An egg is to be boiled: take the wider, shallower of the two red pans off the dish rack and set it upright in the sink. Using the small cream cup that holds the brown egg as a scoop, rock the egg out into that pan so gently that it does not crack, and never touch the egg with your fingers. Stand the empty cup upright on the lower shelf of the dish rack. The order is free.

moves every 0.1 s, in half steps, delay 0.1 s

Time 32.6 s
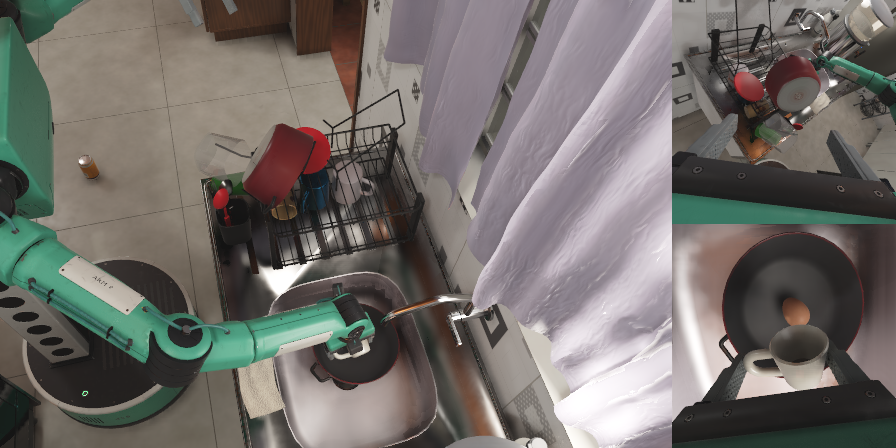C558 R522831369507599508591491540090e442735330 L443705502547568444455464419110e368726586

R469468518535508516500
R469466520535508516500
R469466522533506514500
R472466523533506514500
R472468527533508514500
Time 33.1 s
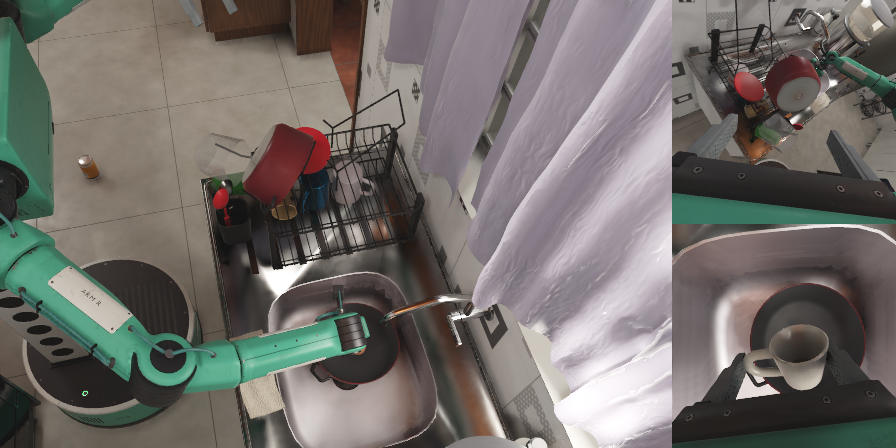C558 R514823374495592538595492532090e436736322 L443705502547568444455464418110e369726586

R473468531535508514500
R474468537535506514500
R477470541535506514500
R478470547537506512500
R481472552537506512500
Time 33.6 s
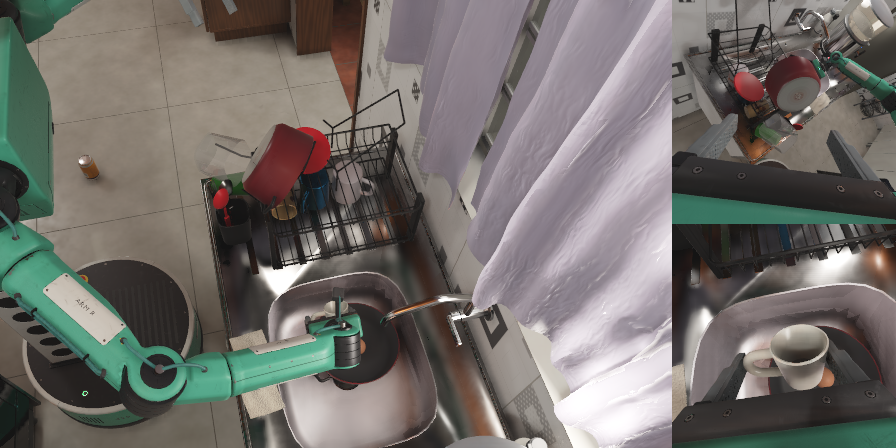C558 R508815384488575565597496523090e433740318 L443705502547568444455464418110e369726585

R482474558537506512500
R483474564536506510500
R486474570536506510500
R487476572536506510500e502534524
R486478578536506508500
